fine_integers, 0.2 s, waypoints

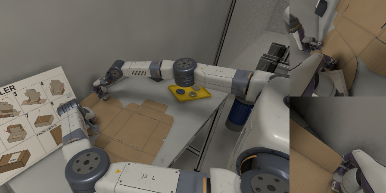R 814 -158 26, -1 -2 -100, 99 11 -1, 25, tips 14 28 124, 21 68 126, 4 68 126, -12 68 122, -28 70 110. L 721 55 22, 34 5 -94, -11 99 1, 96, tips 15 10 124, 22 -105 124, 4 -104 125, -12 -105 122, -23 -93 107. Base. Camera 171 491 675, 41 -71 -57, -84 -54 7
81441,-15799,2588,20882,23392,-313,2526,1405,2760,12399,2116,6790,12573,390,6782,12574,-1212,6753,12157,-2752,6964,10965,72147,5469,2165,-1554,27873,382,9600,1490,1025,12362,2170,-10513,12444,391,-10391,12502,-1241,-10462,12170,-2330,-9293,10652,0,0,0

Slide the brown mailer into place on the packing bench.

81432,-14397,2288,20864,23399,-319,2585,1575,2687,12443,2139,6690,12565,372,6769,12589,-1262,6702,12148,-2745,6948,10964,72654,5718,1960,-1066,27979,311,9600,1505,1000,12357,2170,-10313,12444,397,-10412,12499,-1283,-10470,12200,-2630,-9993,10452,0,3,0
